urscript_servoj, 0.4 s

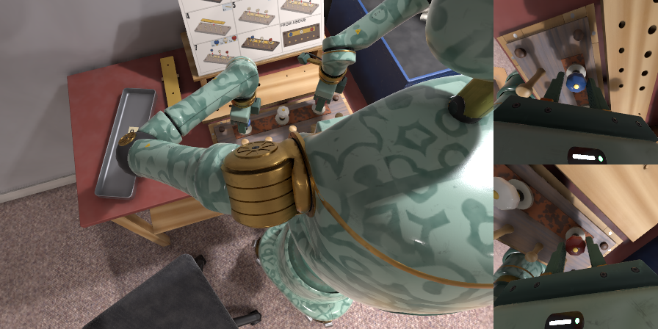R joints 103 5 -132 100 -104 56 -159, 393 -32 70, 0 0 -100, 83 -56 0, 38. L joints 50 48 -68 117 93 -110 164, 377 210 70, 0 0 -100, 91 -41 0, 43. Torso joints 369. Base. Camera -84 284 865, 38 -6 -92, -22 -98 -3
servoj([1.7978, 0.0892, -2.3045, 1.7385, -1.8105, 0.9788, -2.7832]) # right
rq_move(166) # right
servoj([0.8716, 0.8312, -1.1921, 2.0343, 1.6295, -1.9276, 2.8684]) # left
rq_move(156) # left
set_torso([0.369])
set_base([0.000, 0.000, 0.0000])

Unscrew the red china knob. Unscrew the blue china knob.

servoj([1.7637, 0.1155, -2.2590, 1.7388, -1.8733, 1.0374, -2.1709]) # right
rq_move(154) # right
servoj([0.8686, 0.8323, -1.1897, 2.0377, 1.6269, -1.9281, 2.2472]) # left
set_base([0.000, 0.000, -0.0001])
